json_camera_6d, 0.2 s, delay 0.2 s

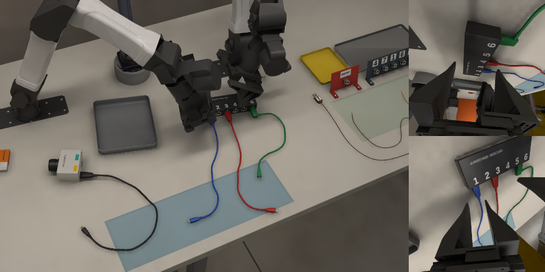R 1 -61 1334, 38 54 75, 91 -36 -21, 30. L 91 -114 1380, -53 63 57, 25 76 -60, 75. Camera 1063, 6 -62 -78
{"right": {"position": [0.001, -0.061, 1.334], "rotation": [-0.155, -0.758, 0.634, 0.910, -0.359, -0.207], "gripper": 0.030}, "left": {"position": [0.091, -0.114, 1.380], "rotation": [0.812, 0.175, 0.557, 0.251, 0.757, -0.603], "gripper": 0.075}}

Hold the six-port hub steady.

{"right": {"position": [0.009, -0.054, 1.357], "rotation": [-0.199, -0.737, 0.645, 0.905, -0.392, -0.169], "gripper": 0.030}, "left": {"position": [0.084, -0.096, 1.404], "rotation": [0.815, 0.173, 0.553, 0.238, 0.770, -0.592], "gripper": 0.075}}
